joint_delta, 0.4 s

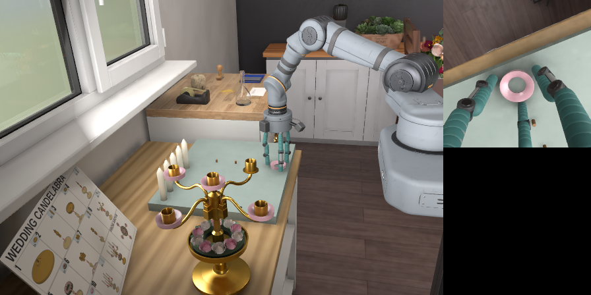R joints 79 -48 66 82 -10 38 -61, 458 -371 46, -1 1 -100, -35 94 1, 66. Torso joints 797. Camera 263 933 746, 27 -86 -43, -96 -27 -7

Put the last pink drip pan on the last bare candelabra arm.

R501499499502501498500479
